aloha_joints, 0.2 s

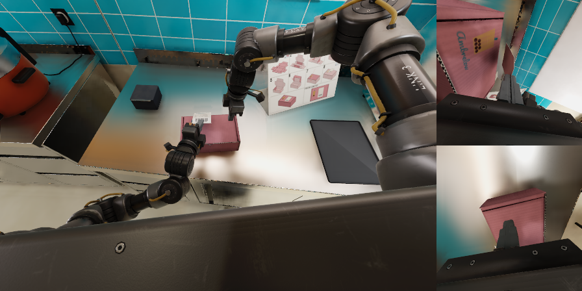R joints 97 15 -113 91 -63 7 79, 547 -107 130, 1 10 -99, -100 5 -1, 0. L joints 21 16 -73 118 57 -45 -87, 518 19 146, 91 -33 -24, 26 -1 97, 0. Torso joints 836. Base. Camera 117 -7 653, 50 -5 -87, -11 -99 0
[0.370, 0.275, -1.276, 2.057, 0.993, -0.787, -1.514, 0.00, 1.699, 0.268, -1.974, 1.593, -1.098, 0.126, 1.379, 0.00, 0.836, 0.000, 0.000, 0.000]

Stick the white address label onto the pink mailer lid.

[0.301, 0.125, -1.318, 2.021, 1.142, -0.714, -1.721, 0.00, 1.710, 0.248, -1.998, 1.542, -1.126, 0.161, 1.340, 0.00, 0.835, 0.000, 0.000, 0.000]
